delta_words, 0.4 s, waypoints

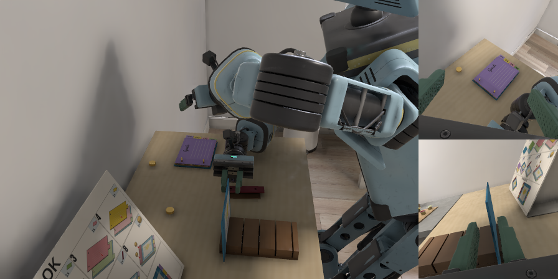R 44 640 817, -13 -1 -99, -99 0 13, 26. L -21 452 929, -35 58 73, 92 7 39, 110. Base. Camera 1537, -1 52 86, 100 2 0

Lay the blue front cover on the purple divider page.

R left 4 down 1 near 28 cw 1 L right 0 B500500500
